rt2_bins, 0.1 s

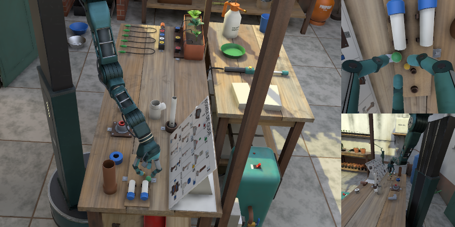R 92 -508 72, -4 -7 -100, -40 91 -5, 37, tips 0 -27 153, 23 13 153, -23 13 152. Base. Camera -384 -1398 1253, 41 64 -65, 87 -48 7

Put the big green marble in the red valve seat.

0 128 127 125 131 126 122 191 128 128 128 128 128 128 128 128 128 128 128 128
